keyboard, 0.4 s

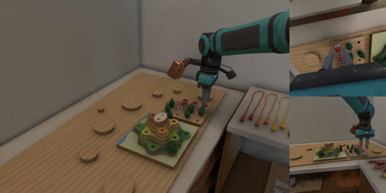R 238 472 819, 0 100 0, -50 0 -87, 30. Camera 503, 0 49 87, 100 1 0

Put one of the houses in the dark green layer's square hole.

> a1 f17 w1
